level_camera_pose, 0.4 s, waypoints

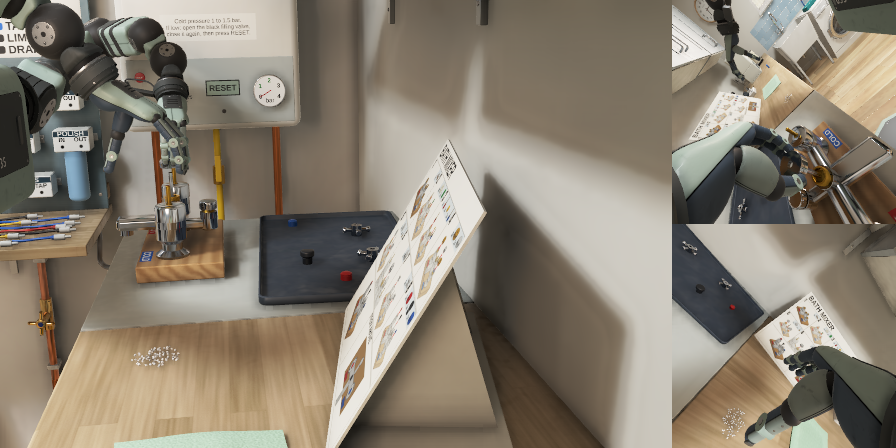R -258 184 1004, 0 100 0, 100 0 0, 81, tips 13 -10 103, 18 89 104, 3 90 105, -11 90 102. L -313 242 1386, -3 100 -5, -27 4 96, 28, tips 12 -18 104, 20 -59 105, 6 -59 105, -8 -36 47. Base. Camera 433, -1 26 97, 100 2 0
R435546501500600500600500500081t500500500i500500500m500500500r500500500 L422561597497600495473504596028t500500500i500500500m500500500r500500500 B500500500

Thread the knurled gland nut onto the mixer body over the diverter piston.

L422563596497600495473504596013t501489498i499505499m500506498
